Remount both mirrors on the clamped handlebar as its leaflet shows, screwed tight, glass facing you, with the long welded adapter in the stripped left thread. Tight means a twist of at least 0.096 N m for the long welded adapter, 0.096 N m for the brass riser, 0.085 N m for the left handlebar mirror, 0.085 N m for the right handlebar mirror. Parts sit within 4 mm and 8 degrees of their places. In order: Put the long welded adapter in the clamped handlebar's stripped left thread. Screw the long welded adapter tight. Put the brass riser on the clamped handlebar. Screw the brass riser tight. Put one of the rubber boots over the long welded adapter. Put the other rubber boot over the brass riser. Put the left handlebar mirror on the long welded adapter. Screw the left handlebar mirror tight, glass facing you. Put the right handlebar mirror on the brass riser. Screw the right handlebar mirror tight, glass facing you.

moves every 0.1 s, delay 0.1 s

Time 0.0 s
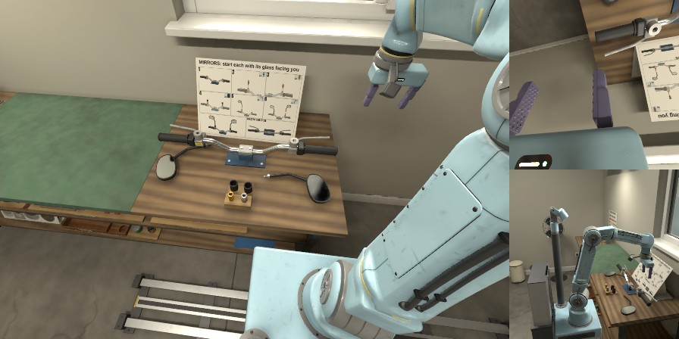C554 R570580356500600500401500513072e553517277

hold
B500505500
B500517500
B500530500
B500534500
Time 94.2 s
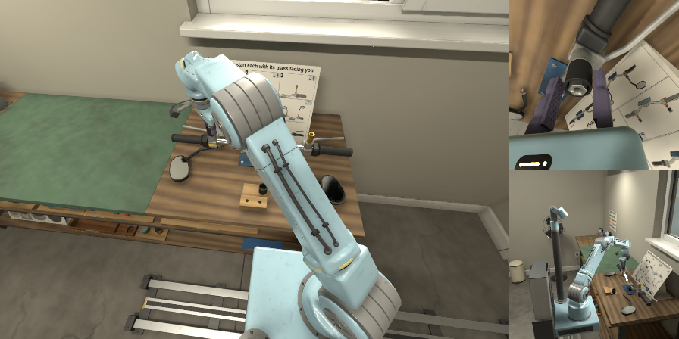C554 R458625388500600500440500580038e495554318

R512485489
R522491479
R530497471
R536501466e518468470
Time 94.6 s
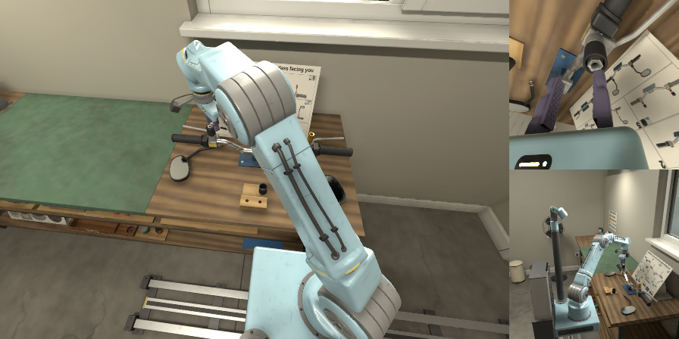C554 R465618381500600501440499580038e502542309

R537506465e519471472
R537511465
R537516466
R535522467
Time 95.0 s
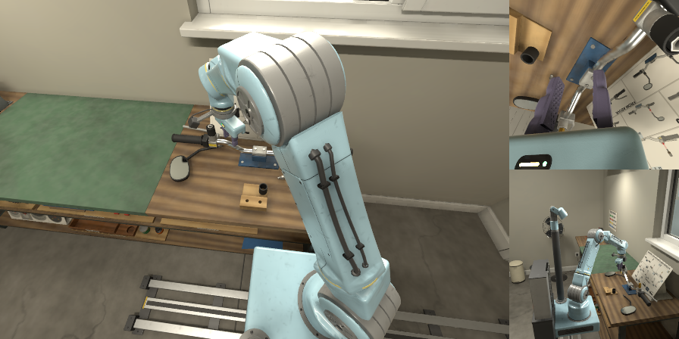C554 R479621368499600501440499580038e508533301

R534526468
R534527470
R532527471
R526527476
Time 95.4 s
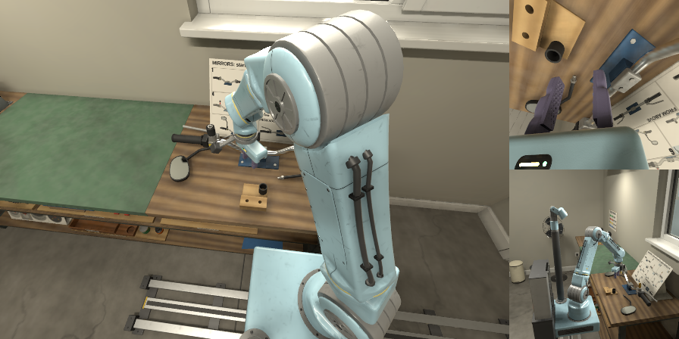C554 R494632353499600501440499580038e515527295

R519526482
R511521489
R505514495
R502507498
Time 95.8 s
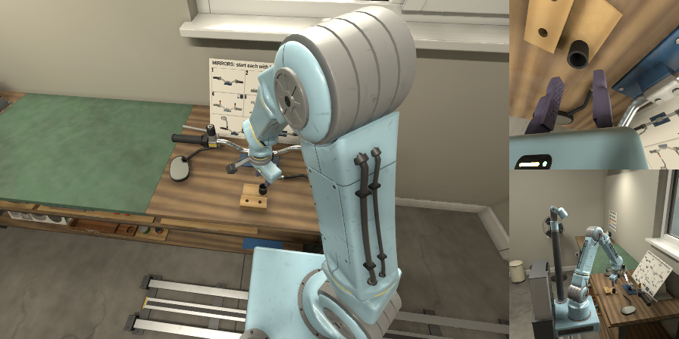C554 R503644345499600501440499580038e517528297

hold
hold
hold
R499503500500495499500
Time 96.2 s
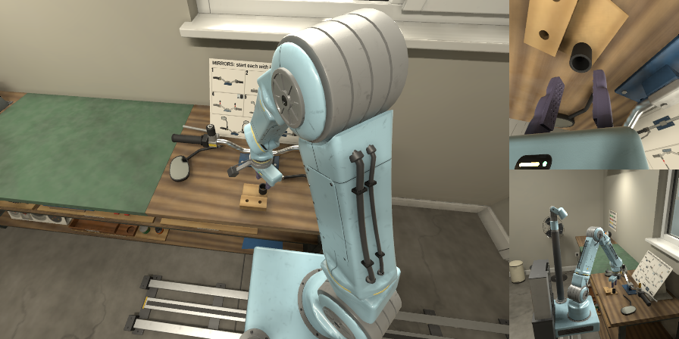C554 R503645344500600500440500580038e517528297

R498508500500489499500
R498515499500484500500
R498520498499482500500
R499522498499488500500
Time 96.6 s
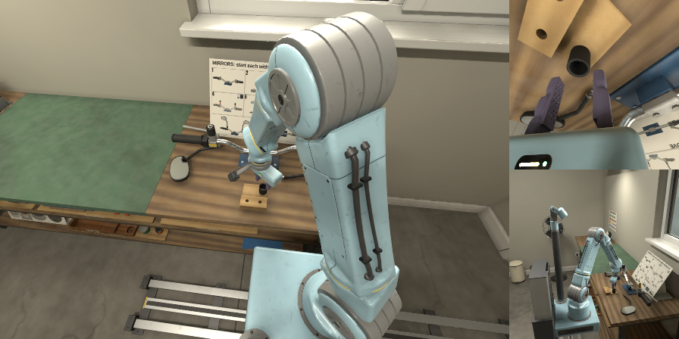C554 R503648344500600500428500570038e516529300

R500521499
R502515499
R502508498501500500490
R502503499
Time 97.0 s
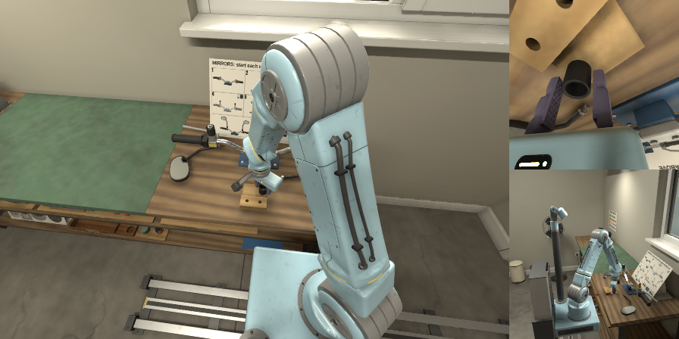C554 R503657343500600499421501562038e514534306

R501501500500500500500
R500500501
hold
hold
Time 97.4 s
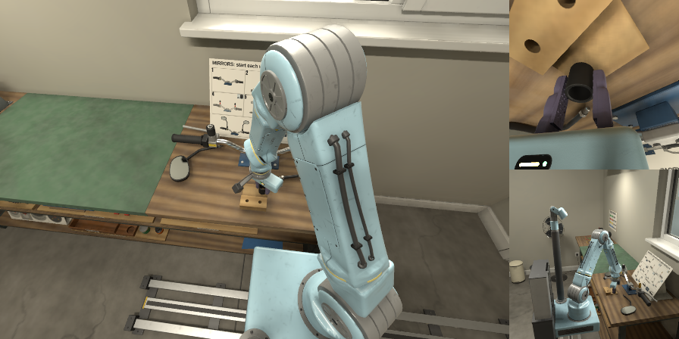C554 R503658343500600500421500562029e514534307

R500497500
R500492500
R500488499
R500484500
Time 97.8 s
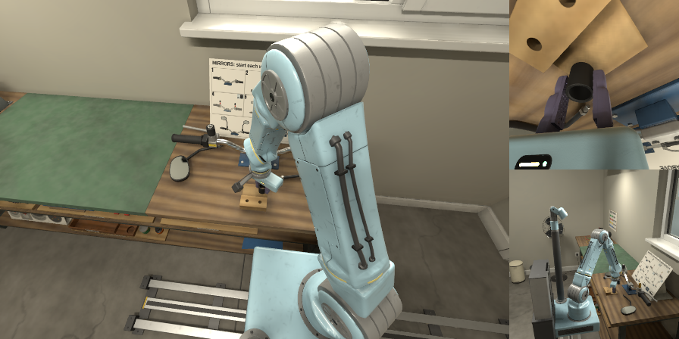C554 R503656343500600500421500562028e515533306

R503479503
R507473506
R515468512
R520464517
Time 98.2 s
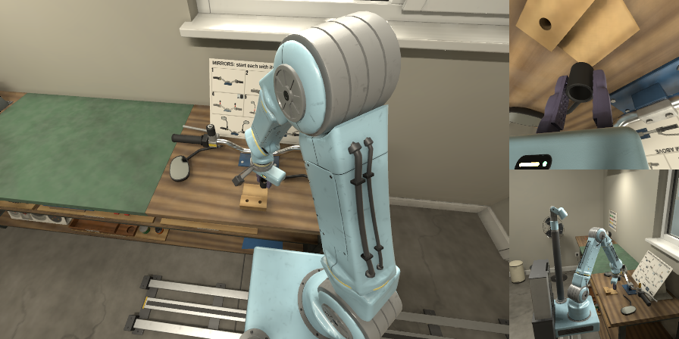C554 R505647344500600500421500562028e518529300

R524462520
R525460521
R526459522
R527461522
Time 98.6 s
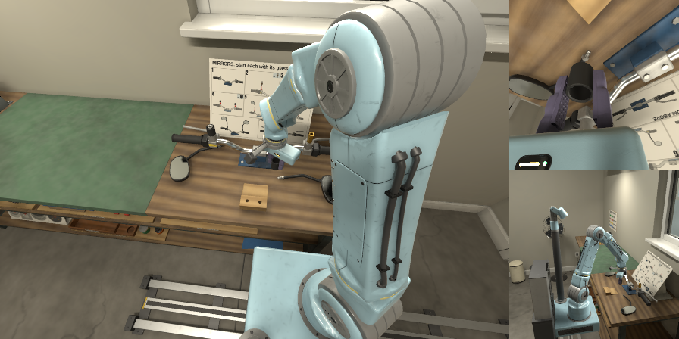C554 R515630353500600500421500562028e527524294

R529466524
R531472526
R534481529
R536489530
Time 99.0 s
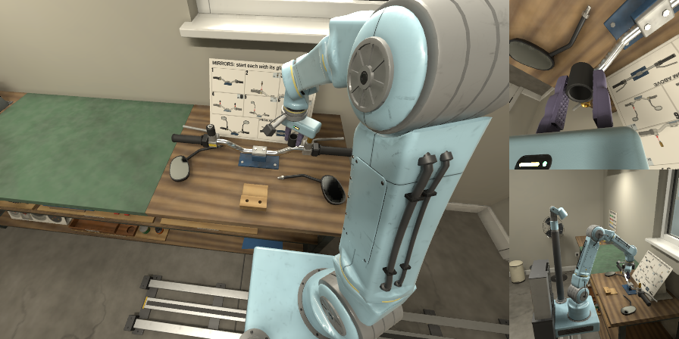C554 R528615363500600500421500562028e534522293

R534495528
R529499524
R520501517
R513501510
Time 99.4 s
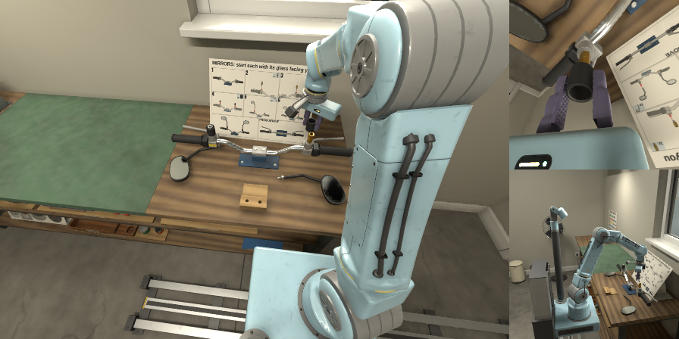C554 R542612375500600500421500562028e537525301

R506500504
hold
hold
R499500500
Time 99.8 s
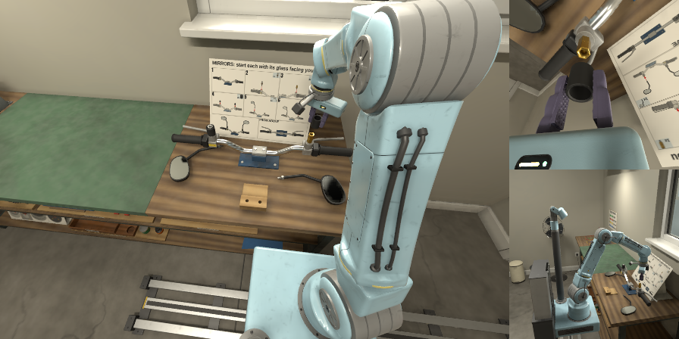C554 R546612377500600500421500562028e538526303

hold
hold
R499506499
R498512498
R498517498
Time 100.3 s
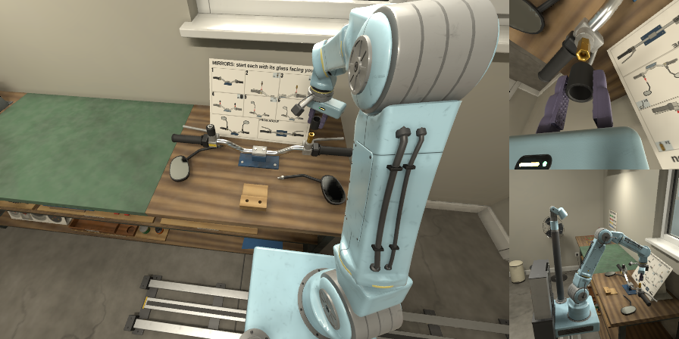C554 R545614377500600500421500562028e538527304

R498519498
R498518498
R499516499
R500517500
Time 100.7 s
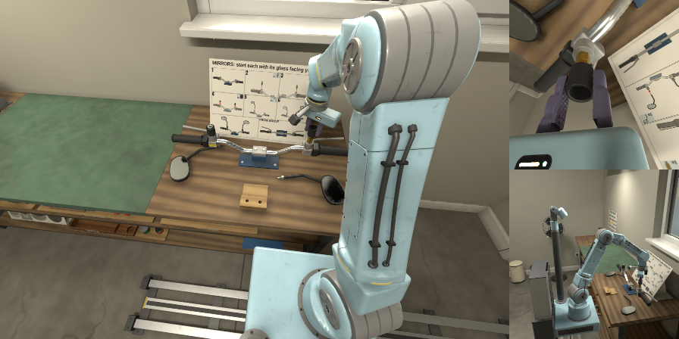C554 R545621376500600500421500562028e537528306

R500518501
R500515500
R500511500
hold
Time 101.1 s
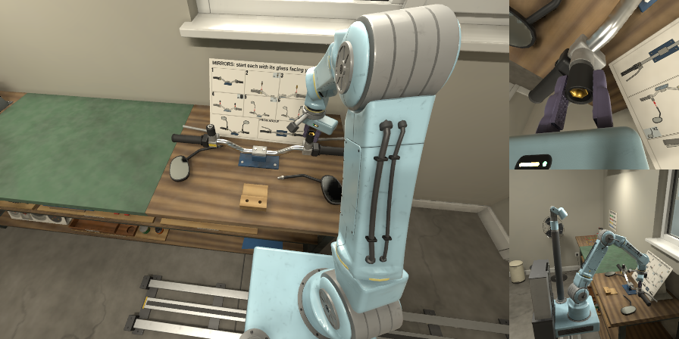C554 R545628376500600500421501562028e537530309

hold
hold
R501500500500500500509
hold
R500500500
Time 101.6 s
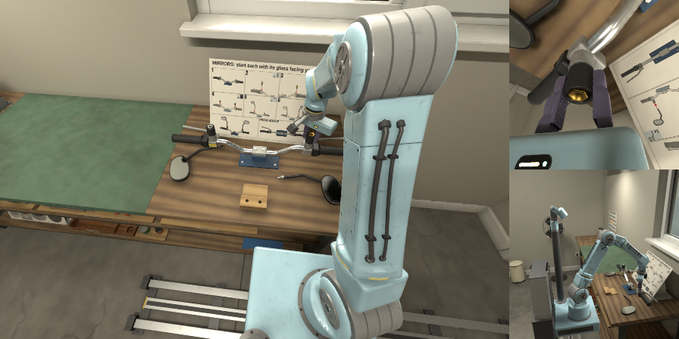C554 R545629376500600500421500562029e537530310

hold
R499498500
R498495501
R498488502
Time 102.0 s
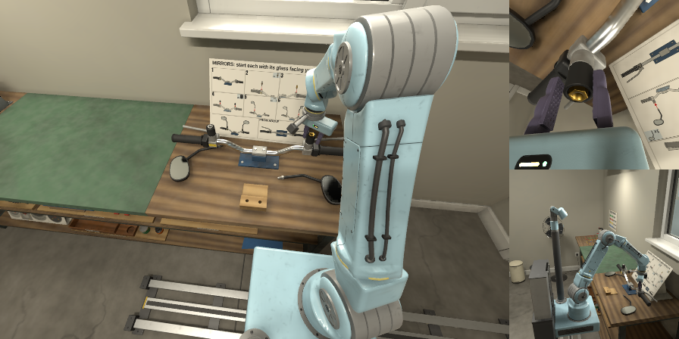C554 R545629376500600500421500562038e537530310

R499480501
R495476498500499500500
R487478496499497500500
R473483494498495501534
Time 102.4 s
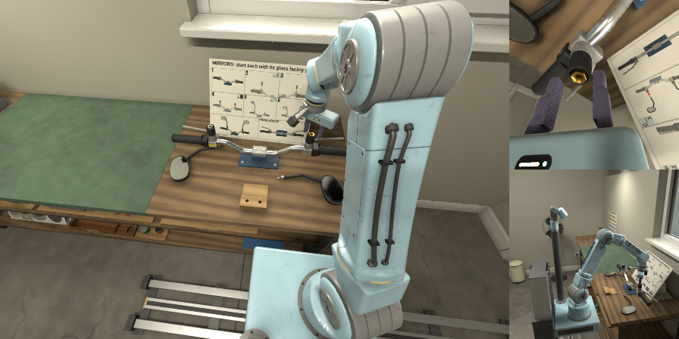C554 R543621376500600500421500561038e537528306

R457488490498493502500
R445490487497490503500
R441491486497489503500
R440493486497490503500
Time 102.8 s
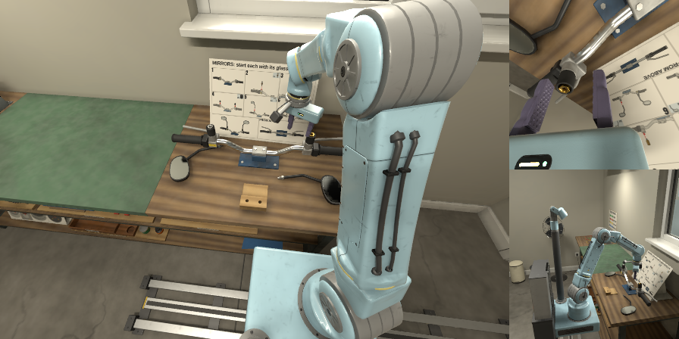C554 R526615373498600496415500552058e533526302

R440493485496490503500
R439493485496489503500
R441494485497489503500
R442498486498489503500e478507500
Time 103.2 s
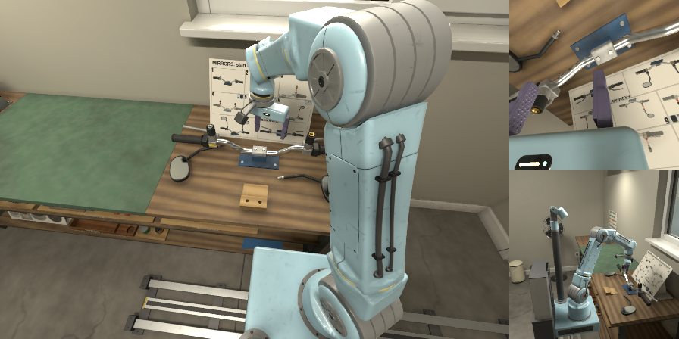C554 R496611366494599490407498536072e523528300

R443504487499489502500
R443510488500488501500
R445516488501488501500
R448522490502489501500
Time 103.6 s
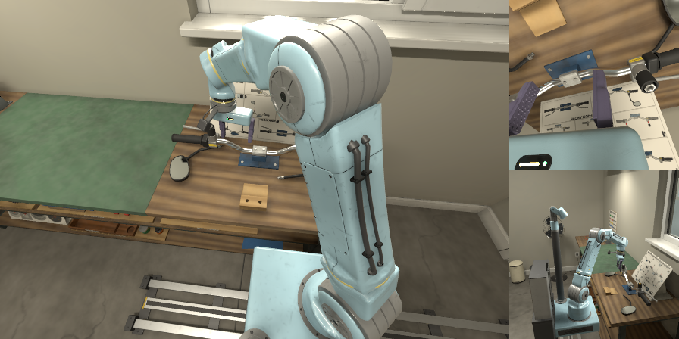C554 R471613361494599488402497519072e512533303

R449528490503489500500
R449533491504488499500
R450535491504488499500
R451536491505488499500
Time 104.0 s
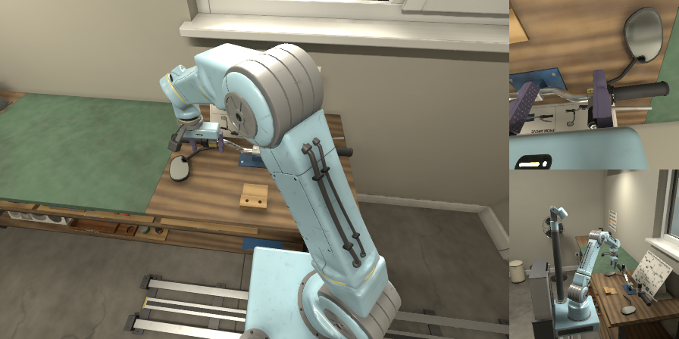C554 R451624357497600491400497504072e501540306

R451537492505488499500
R455536492504489499500
R461536494504490500500
R471530496503493500500
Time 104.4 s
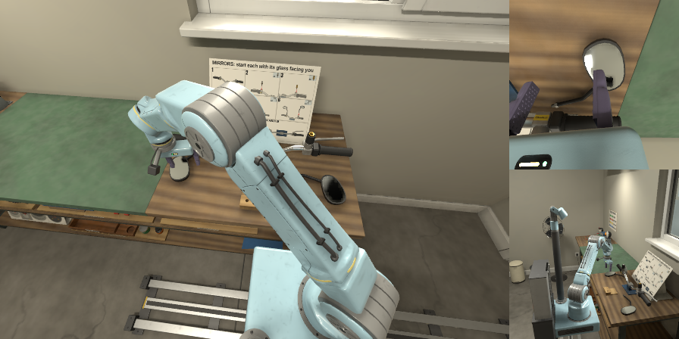C554 R427642353500600497401500484072e483556308

R483521498502496500500
R492512499502498500500
hold
hold
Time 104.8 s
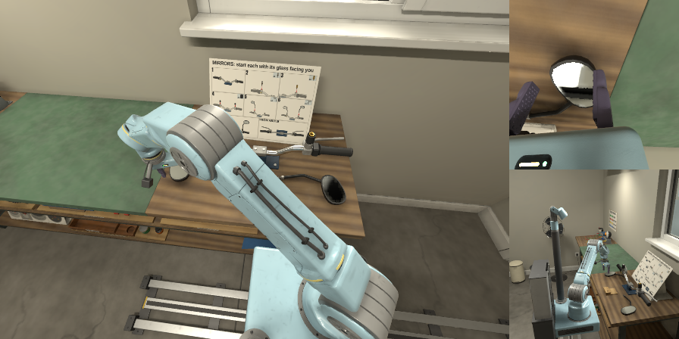C554 R420651352501600500403501478072e478562308

hold
hold
R500506501500499500500
R501512501499498501500
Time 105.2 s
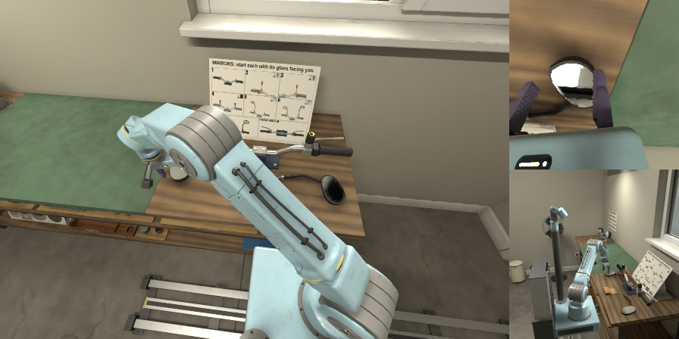C554 R420651352500600500403500478072e478561308

R501519501499498501500
R502522501500498500500
R502520501
R502512501
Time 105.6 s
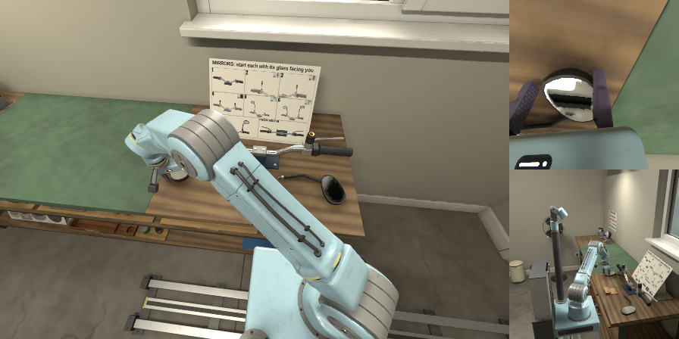C554 R421659352500600500403500474072e477565310

hold
hold
hold
R500500500500500500488
hold
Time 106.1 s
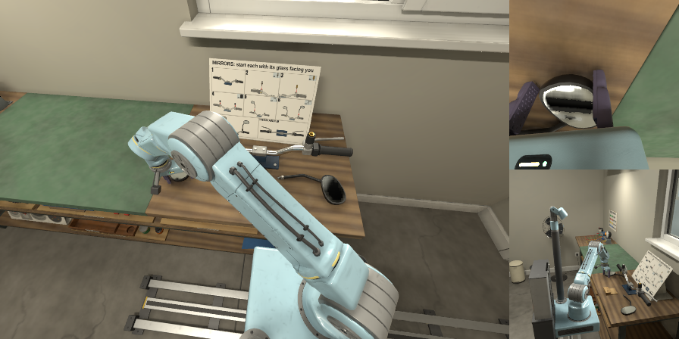C554 R421661353500600500403500475072e477566311

hold
hold
hold
R500500500500500500493
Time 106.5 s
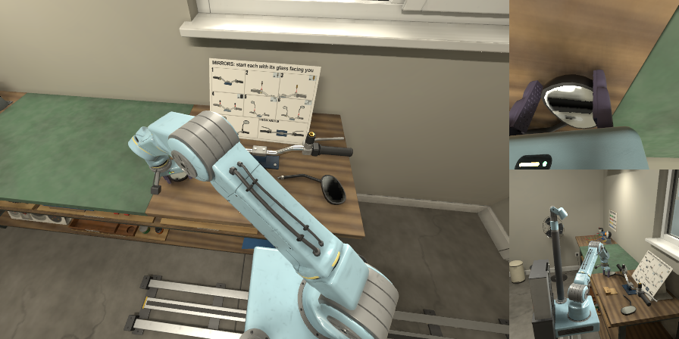C554 R422661353500600500403500475065e477566311

hold
R500500500500500500504
hold
hold
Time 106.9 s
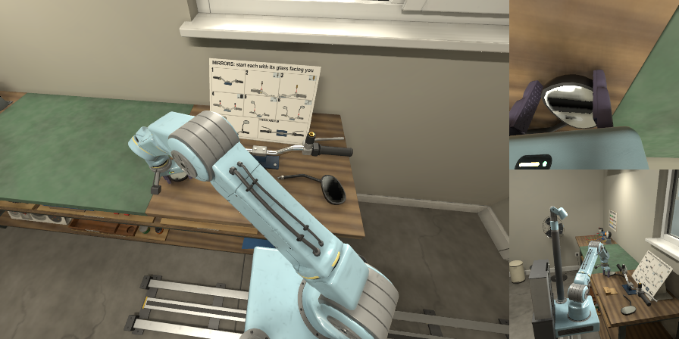C554 R422661353500600500403500475065e477566311

hold
R499500495
R498500489
R498500480
R498500476
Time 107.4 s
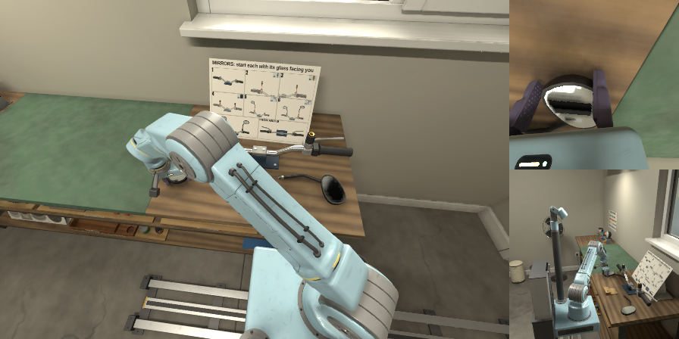C554 R421661350500600500403500475065e476565310

R498500479
R498500486500500500510
hold
R500500498
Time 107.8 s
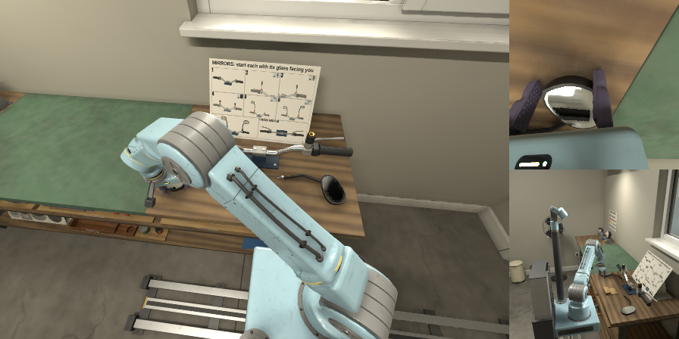C554 R420661342500600500403500474070e475562305

hold
R500499500
R499497499
R498493499
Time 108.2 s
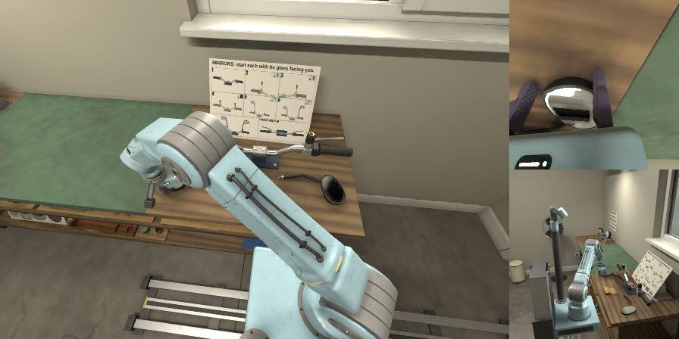C554 R420661341500600500403500475072e476562305

R498487500
R499483501500501500500
R501483504500505500500
R501486510500511500468
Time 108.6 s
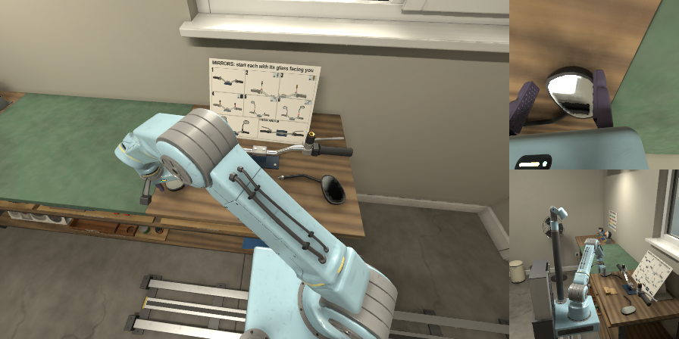C554 R419655342500600500403500476072e476560304

R502490520500521500500
R503495528499530500500
R503498533499535500500
R504499534500538500500
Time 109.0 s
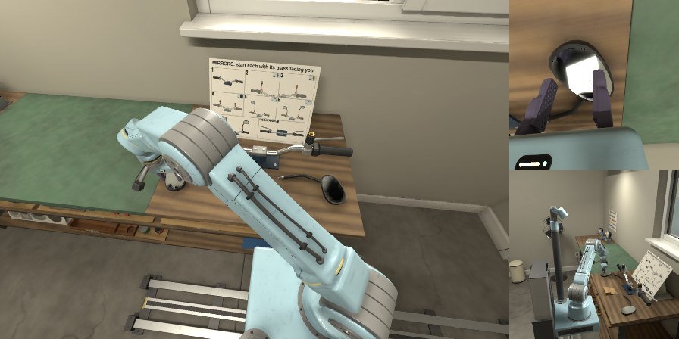C554 R421651351500600499401500512041e477560305

R504499533500537500500
R504499530500534500500
R503499523500525500500
R502499514500515500500
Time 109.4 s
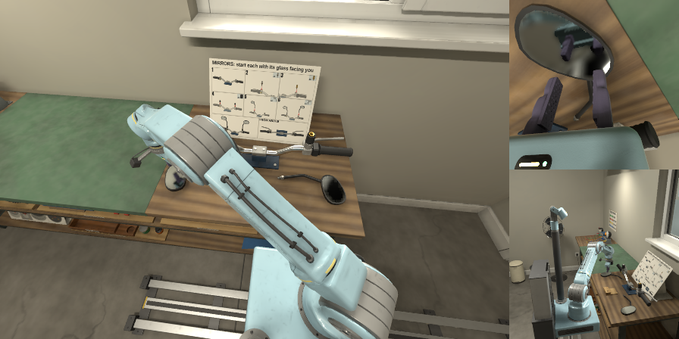C554 R423650365500600500421500562040e475568309

R501500507500507500500
hold
hold
hold
R506505504500500500482
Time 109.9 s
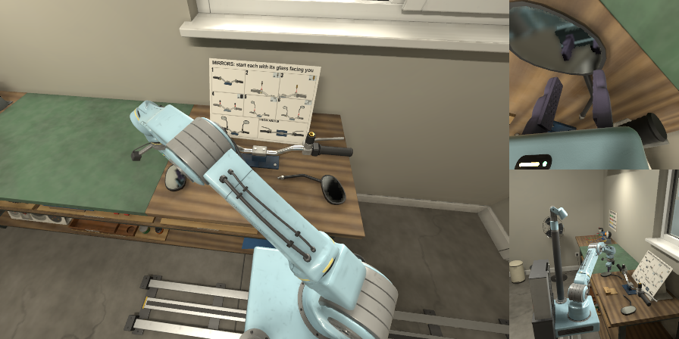C554 R423650368500600500427500569040e474570311

R513511508
R517517511500501500500
R517520510501501500500
R512520506
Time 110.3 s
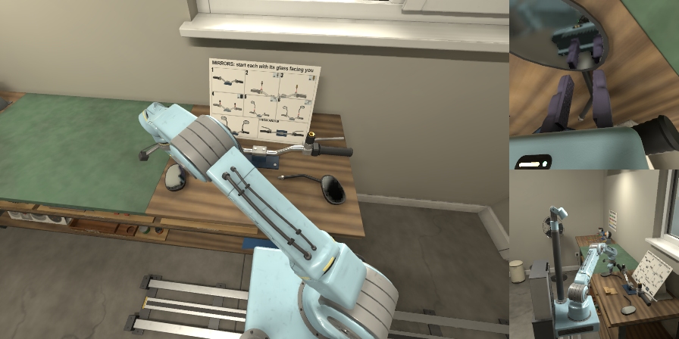C554 R429656371500600500428500569022e476571314

R505517501
R501511497
R500505496
hold
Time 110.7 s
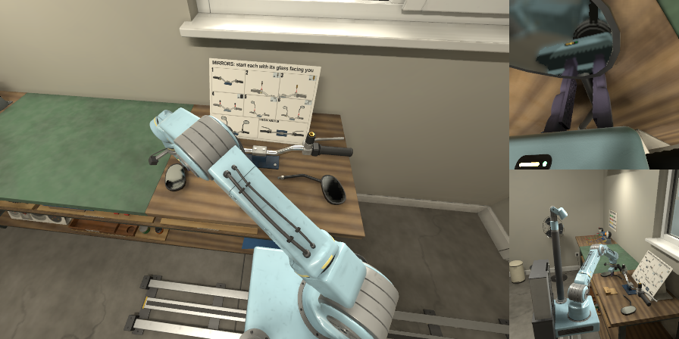C554 R431662371500600500428500570022e476572315

R500501499
R500501500500500500478
hold
hold
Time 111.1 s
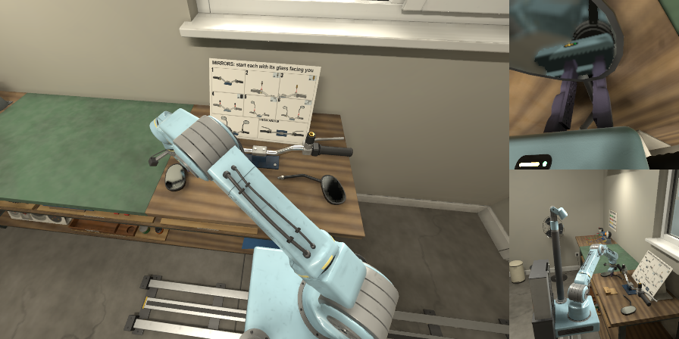C554 R431662371500600500428500570022e476572315

hold
hold
hold
hold
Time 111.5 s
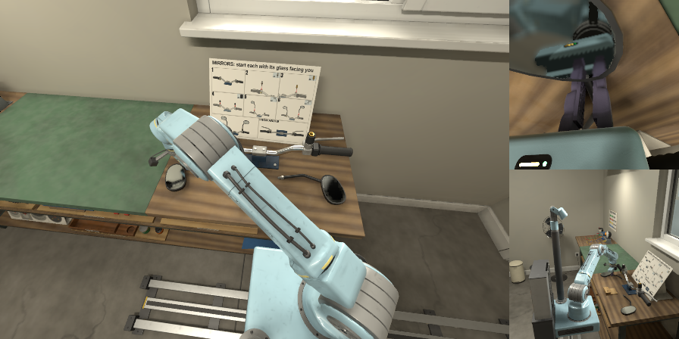C554 R431662371500600500428500570010e476572315

hold
Re495502496
Re491504492
Re489505490
Re489505489
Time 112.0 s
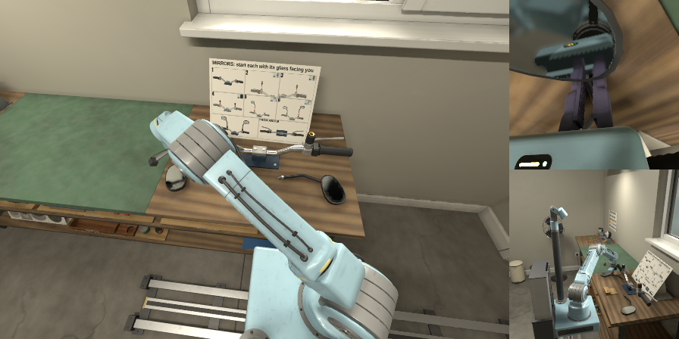C554 R431662371500600500428500570010e474573313

Re489506490
Re488508490
Re489508489
R499501500e489509489
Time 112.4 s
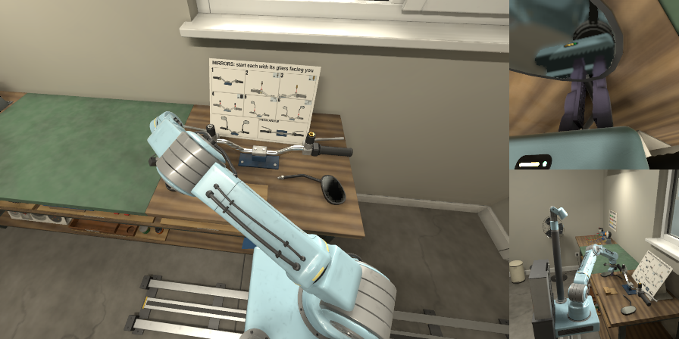C554 R431662371500600500428500570010e469575308

Re489510490
R499500498501500500500e491505489
R499498495503500501500e494496487
R499494490507500502500e495486479
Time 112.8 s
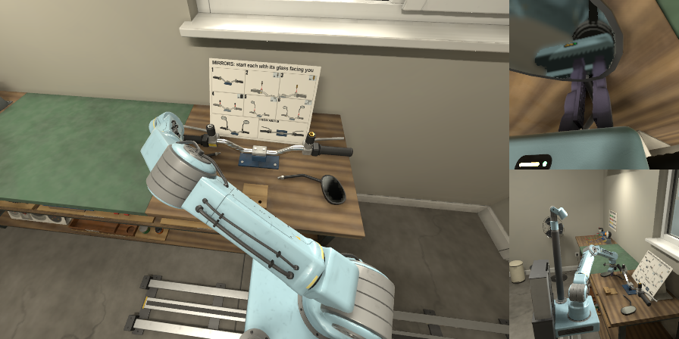C554 R431662370500600501428499570010e465578304

R498489484511500503500
R497485480514500504500
R497484480515501504500
R498483483516501504500
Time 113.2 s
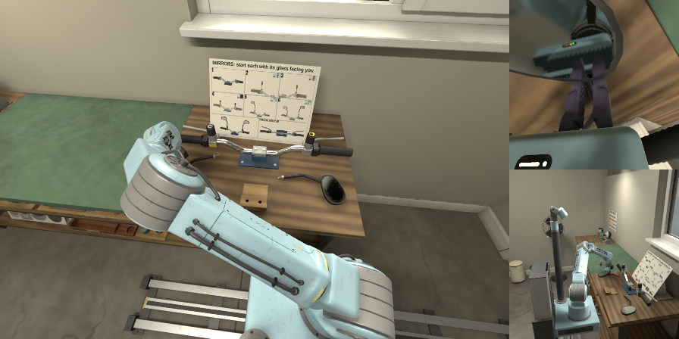C554 R430658363495598519429483568010e463570291

R499483489516500504500
R500483494517500504500
R500483498517500504500
R499485500517500505500
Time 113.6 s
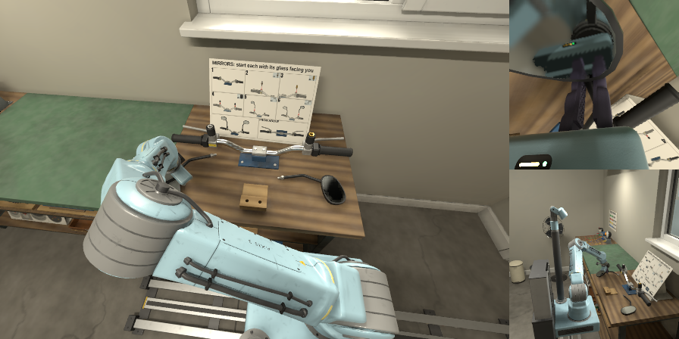C554 R429651359490589543431462561010e462562275

R500485501517500505500
R500486500517500505500
R500486500517501505500
R502484502516503507500
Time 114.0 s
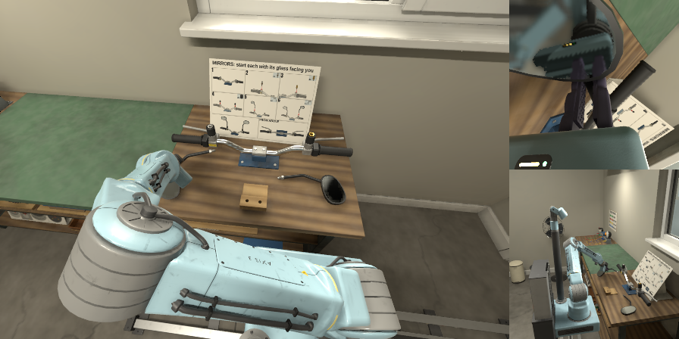C554 R429644360484574565434443549010e462560265

R504480504514506510500
R507475507511509514500
R509471509509512517500
R511470510509513518500
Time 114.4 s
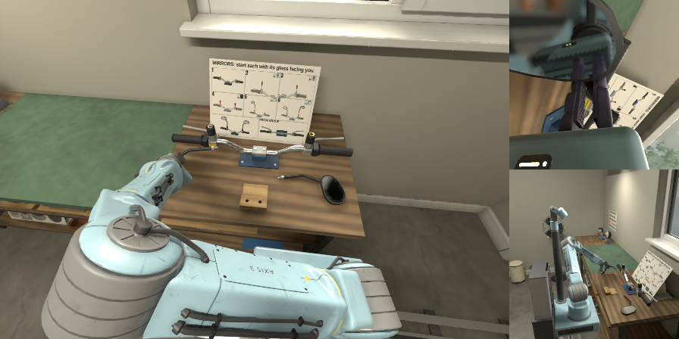C554 R432633363481554582455421542010e464556259

R510470509509513519500
R511469510509514519500
R511469510508514519500e504496495
R510471509508513519500e504495497
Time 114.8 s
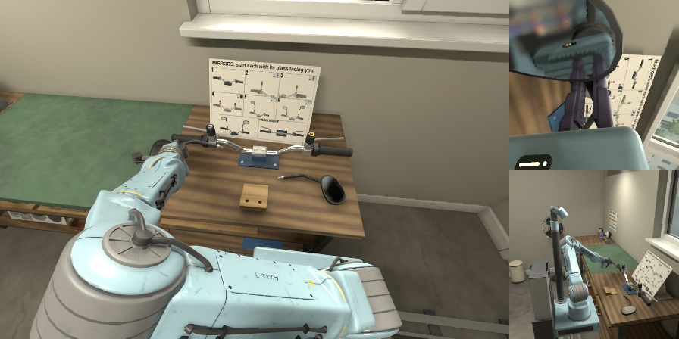C554 R436621366485539591483409537010e466554257

R512470510508513520500e502498496
R511470509508512520500e501499496
R511470509508511521500e501498497
R511470510508510522500
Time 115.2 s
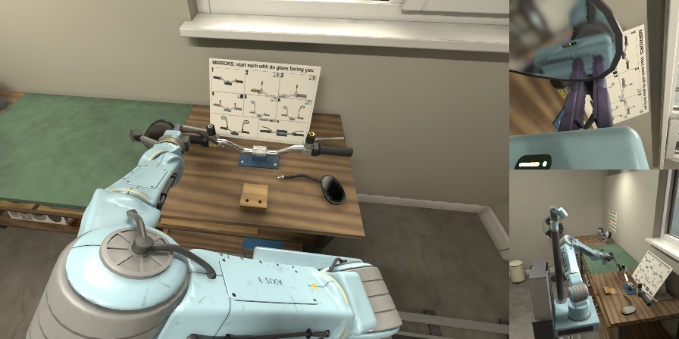C554 R442606371494522597522405523010e467553255

R511471510507509522500
R513471511507508522500
R513472511507507522500
R512472510507507523500
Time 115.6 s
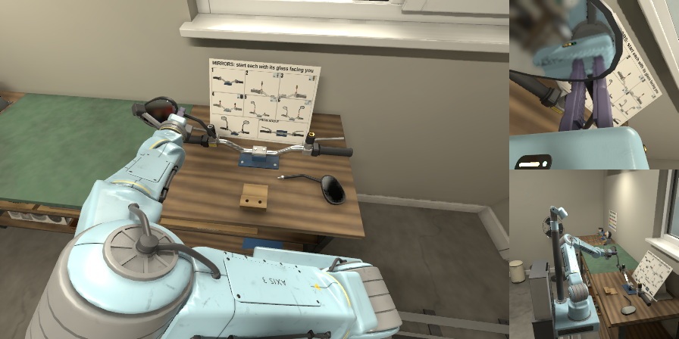C554 R447594376501510599555417508010e469550256

R511472510507507522500
R512473512507507521500
R511476514506506520500
R509483517504505516500
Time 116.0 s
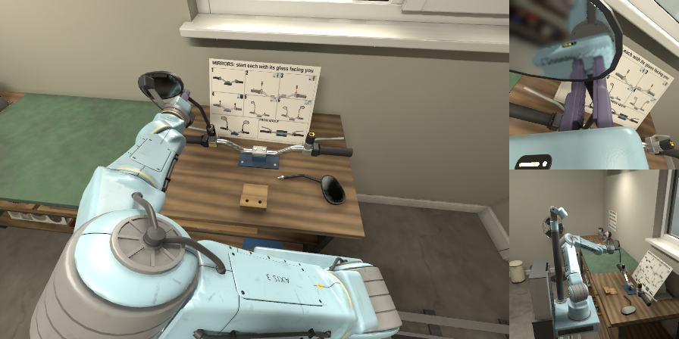C554 R452584380509503600576436495010e470550257

R507490520503503510500
R505498518502501505500
R502504510
R501506504
